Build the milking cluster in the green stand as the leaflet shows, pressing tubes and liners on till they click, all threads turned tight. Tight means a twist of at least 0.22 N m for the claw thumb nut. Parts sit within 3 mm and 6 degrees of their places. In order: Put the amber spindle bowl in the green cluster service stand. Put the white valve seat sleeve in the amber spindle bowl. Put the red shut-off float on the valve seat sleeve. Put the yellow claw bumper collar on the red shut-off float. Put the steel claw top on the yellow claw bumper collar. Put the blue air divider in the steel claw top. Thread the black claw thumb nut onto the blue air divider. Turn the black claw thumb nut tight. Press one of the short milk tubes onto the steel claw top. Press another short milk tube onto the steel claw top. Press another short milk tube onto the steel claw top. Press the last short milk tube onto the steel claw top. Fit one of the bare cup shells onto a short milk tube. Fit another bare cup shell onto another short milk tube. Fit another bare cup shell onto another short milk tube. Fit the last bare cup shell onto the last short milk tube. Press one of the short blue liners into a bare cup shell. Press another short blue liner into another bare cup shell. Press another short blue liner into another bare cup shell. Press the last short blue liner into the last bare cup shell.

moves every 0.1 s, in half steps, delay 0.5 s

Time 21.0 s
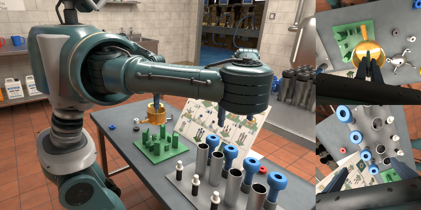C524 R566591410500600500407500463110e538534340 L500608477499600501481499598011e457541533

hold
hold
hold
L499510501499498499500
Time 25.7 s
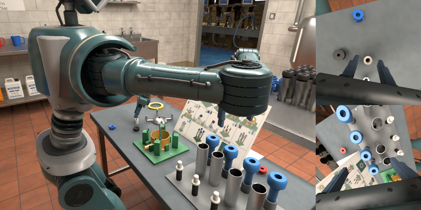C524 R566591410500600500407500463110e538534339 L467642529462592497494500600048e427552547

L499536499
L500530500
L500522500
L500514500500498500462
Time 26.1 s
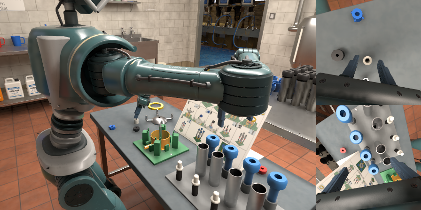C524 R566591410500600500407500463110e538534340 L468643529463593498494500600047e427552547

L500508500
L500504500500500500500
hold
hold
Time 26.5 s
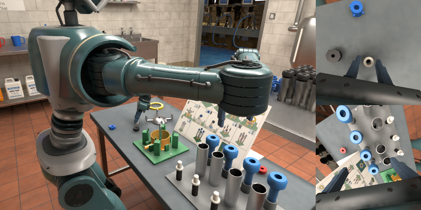C524 R566591410500600500407500463110e538534340 L467650529463593498494500600038e429556545

hold
L500496500
L504474493
L512448483
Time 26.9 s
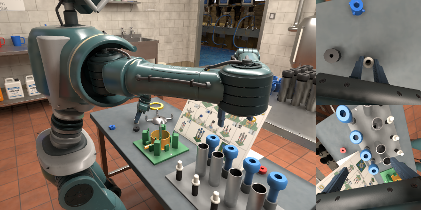C524 R566591410500600500407500463110e538534340 L467651529463593498494500600025e429557545

L523432460
L535428438e534470496
L545434422
L548440417
L548446414
L550450413
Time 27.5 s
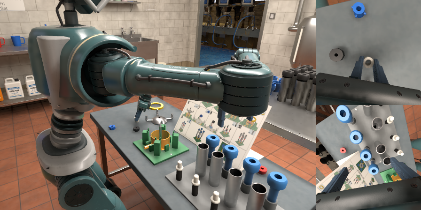C524 R566591410500600500407500463110e538534340 L469644526463593498494500600025e429553546

L551452411e572486463
L551454411
L551456411
L553460410
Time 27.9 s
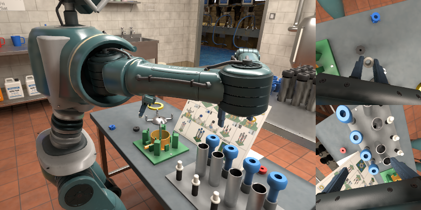C524 R566591410500600500407500463110e538534340 L477632512463593498494499600025e437549544

L554462408
L551468411
L539484431e549496446
L527500453e532496462
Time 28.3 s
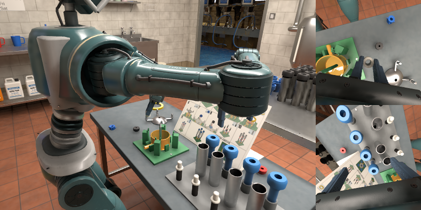C524 R566591410500600500407500463110e538534340 L488621493463593499494499600025e451547537

L514506476e515500481
hold
hold
hold
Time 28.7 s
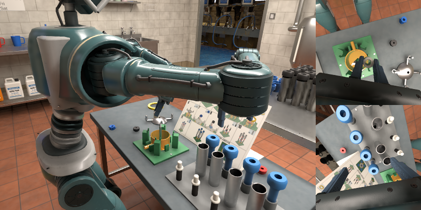C524 R566591410500600500407500463110e538534340 L499613474463593498494499600025e465546524

hold
hold
L500510503499500501500
L500520503
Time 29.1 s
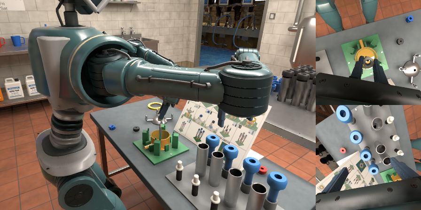C524 R566590410500600500407500463110e538534340 L503613468463593498494499600025e470546519

L500526503
L500524500
L500536500
L500548500
L500560500
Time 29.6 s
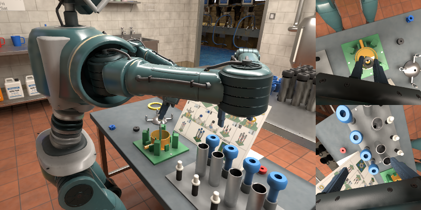C524 R566591410500600500407500463110e538534340 L503614468463593498494500600025e470546519

L500564500
L500568500
L500566500
L500562500e502528482
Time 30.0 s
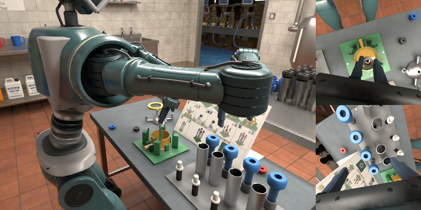C524 R566591410500600500407500463110e538534340 L502620468462593498494500600025e470550518

L500556500
L499542499
L500526500
L500512500
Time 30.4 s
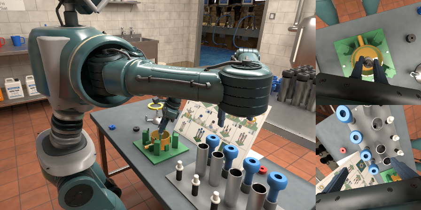C524 R566591410500600500407500463110e538534340 L502635468462592498494500600025e470559514

hold
hold
R509508495499490499460 L500500500500500500510
R517518489496480498460 L500498500500500500507
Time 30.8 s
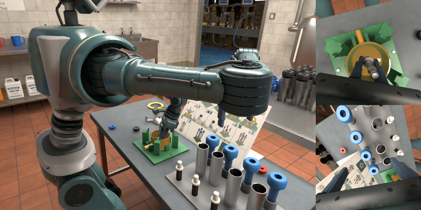C524 R566591410500600500407500463110e538534340 L502646468462593498494500600025e470564511

R526526484494472497460
R532530484494466497500 L501494499
R533532483494464497500 L500470500
R533532483493462496500 L500440500
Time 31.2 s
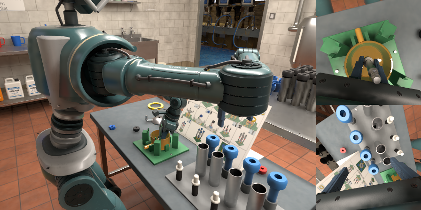C524 R566591410500600500407500462110e538534339 L502646468462593498494500600025e470564511

R533530483495464494460 L501412501
R532530484495464494465 L500396503e500440527
R533532486495464494500 L498392507500496497500e495434532
R534532487496462493500 L495398518500492494500e483438540
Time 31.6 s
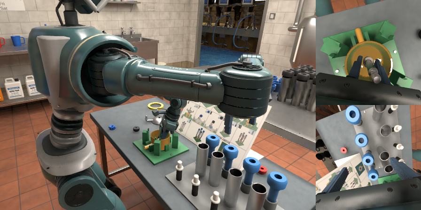C524 R572596406502600497418500443108e539536340 L502645468462593498494500600032e470563512

R531530490496462493500 L484424550500484492500
R530530488496464493500 L475452581502478487500
R530530491497464494500 L470476599503476486500
R530530491497464494500 L468488604503478486500
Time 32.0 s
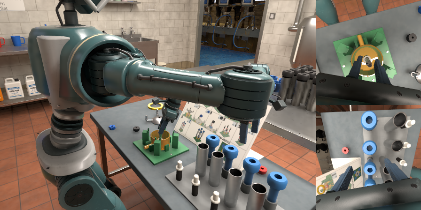C524 R578603403506600494436499423072e539538341 L503626469463593498494500600032e469551518

R530530494497464491500 L469496605505480487500e412484561
R530528497497464491500 L468500604505480487500e409486552
R528528498499462493500 L467504605505480487500e409488544
R528528501499462493500 L468506606505480487500
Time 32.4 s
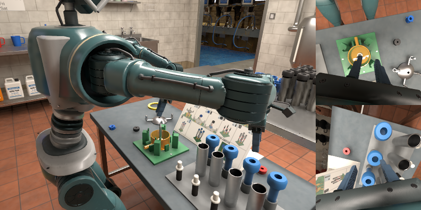C524 R585610400512599493459499409060e539540342 L499612481472596495481500598032e456543533

R527530502500464492500e503504506 L468512606506480489500
R527530505500464492500 L469516605508478488500
R527526508500464492500 L470526602508478488500
R522528509502464493500 L471536592508478488500
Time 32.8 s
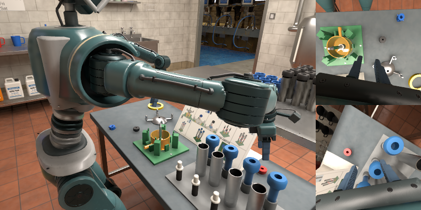C524 R591616399517598496485499401060e540542343 L492611503482598494466500594032e437540545

R522528515502464493500 L479540566507482490500
R521528519502462493500 L489538538507486493500
R519526526503462492500 L498526515504492496500
R515526530503464492500
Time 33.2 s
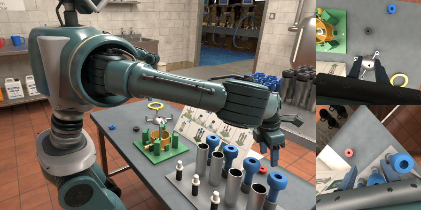C524 R596621400522598501509499400060e540543344 L486613522491599495454500589032e423540549

R513524537504464493500 L500500500
R511524541503464494500
R511524541504464493500
R510524540504464493500
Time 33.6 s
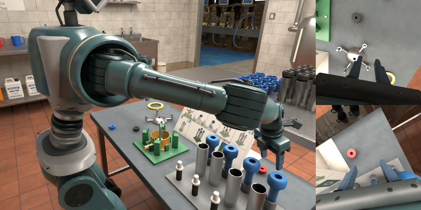C524 R601627403525596508536499407060e541546346 L482621537499600500442500582032e413543550

R507528537506462495500
R507528537506462495500
R507530531506464495500
R503530527504466496500
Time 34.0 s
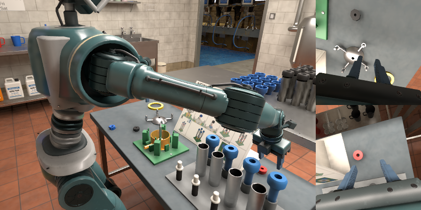C524 R604633410526595518559499419060e542550351 L482622537500600500441499581032e412543550

R501526518504472496500
R501520510503480497500
R501510501501490499500
R499504501
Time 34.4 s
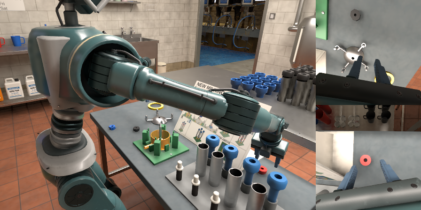C524 R606639418523593529579500438060e543555357 L482622537500600500441499581032e412543550

hold
hold
R500514500500498500490
R500528500
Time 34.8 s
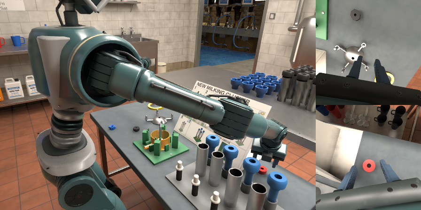C524 R606644423518591536590500457060e543561362 L482622537500600500441499581032e412543550

R499534501
R499530501499500499500
R500520500
R500514500499500501460
R501506501500500500460
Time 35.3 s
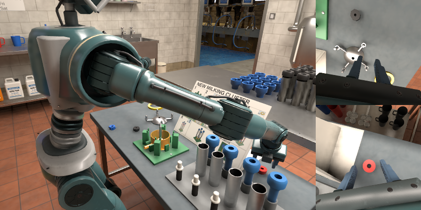C524 R606645423517591537591500457057e543562363 L482622537500600500441499581032e412543550

R501504501500500500460
hold
hold
hold
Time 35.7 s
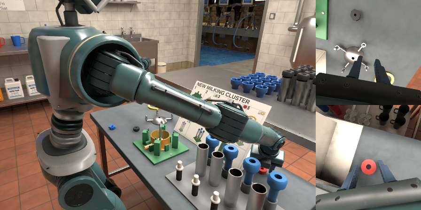C524 R606652423517592536591499458050e542565366 L482622537499600500441499581032e412543550

R499498499
R499474499
R500442500500498500500
R499412501500494500500
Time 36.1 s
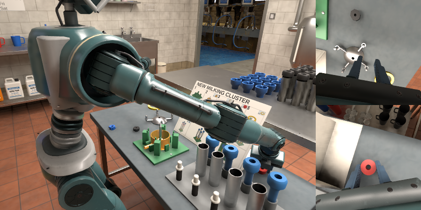C524 R606652423517592536591500458036e542566367 L482622537500600500441499581032e412543550

R496396501500494500500e508438459
R490388501500494500500
R481388504501492501500
R470394503501490501500
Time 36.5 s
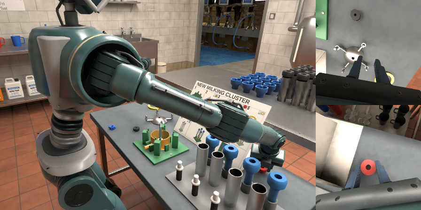C524 R606647423517592536591499458036e543562363 L482622537499600500441499581032e412543550

R457398504501492501500
R435414506499492501500
R416434510499492501500
R400464514500492500500
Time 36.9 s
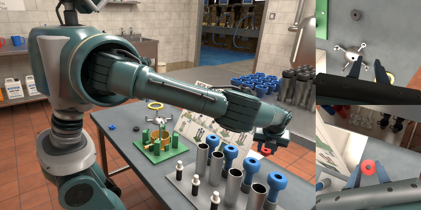C524 R605627423516592537592499462036e544553356 L482622537499600500441499581032e412543550

R392486516501492501500
R387498523501492501500
R390502532501492501500
R392504540500492503500e503496503
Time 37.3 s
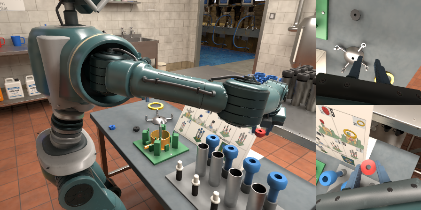C524 R591606424514592537595499468036e540542344 L482622537499600500441499581032e412543550

R395504546499492501500e511496517
R396502550500492500500e516500532
R399502553500494500500e520506539
R400502555501494501500e522508550
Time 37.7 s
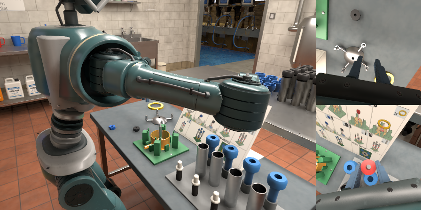C524 R569604429512591539596499473036e537541338 L482622537499600500441499581032e412543550

R403502557501494501500e525510562
R403502560500492500500e527506576
R403504560499492501500
R404506562500492500500
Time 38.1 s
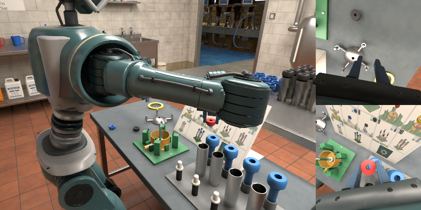C524 R547604439510591539598499478036e540541344 L482622537500600500441499581032e412543550

R406512560501494501500
R409524558501494501500
R416534554500492500500e497530599
R441540539500492500500
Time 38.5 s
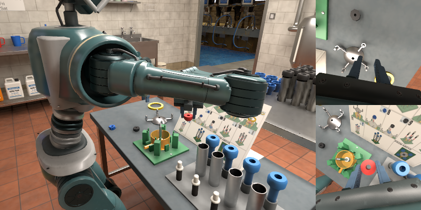C524 R527605452508591540599499483036e546543359 L482622537499600500441499581032e412543550

R468538522
R487524507
R496508501
hold
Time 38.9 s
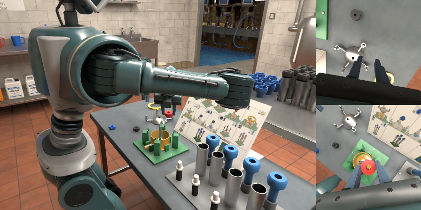C524 R508609464506591540599499488036e547549381 L482622537499600500441499581032e412543550

hold
R501512499
R500522500499498499500
R501526501
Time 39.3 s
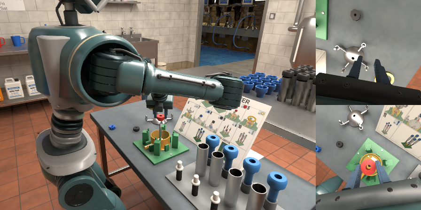C524 R503614467505591541599499490036e546553386 L482622537499600500441499581032e412543550

R501524501
R500536500
R499550499
R499560499e493530498
R500564500e490532501
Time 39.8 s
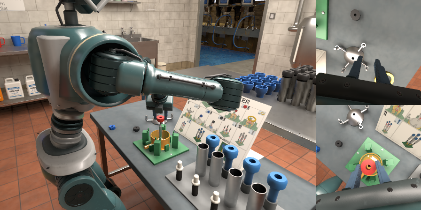C524 R503617467505591540600498491036e545555386 L482622537499600500441499581032e412543550

R500562500e489532502
R500556500e490528501
R500542500
R500526500500502500500
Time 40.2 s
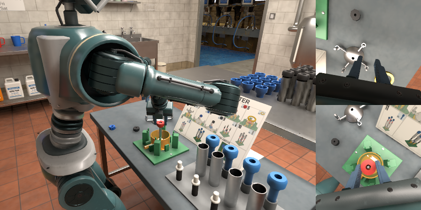C524 R503626467505591540600498491036e544560386 L482622537500600500441499581032e412543550

R500512500
hold
hold
R500500500500500500510 L508510523500510500504
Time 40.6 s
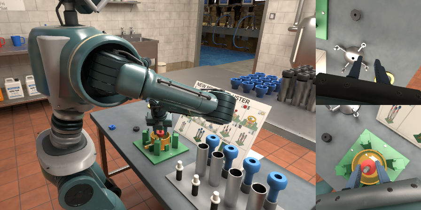C524 R503639467505591540600498491036e542566386 L482622537500600500441499581032e412543550

R500500500500500500508 L515518549500522500500
L524526570500532500500
R500494500 L527532579500538500500e531510495
R500468500 L527536584500540500500e538512494
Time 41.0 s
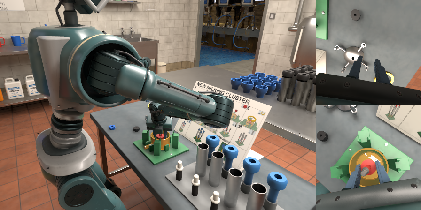C524 R503641467506591541599498490036e541567386 L482622537500600500441499581032e412543550

R500438500 L525538583500540500500
R500412500 L524540579501540499500
R504398496e518436499 L526542574501540499500
R512402475493512501500e519436488 L523548566501540499500
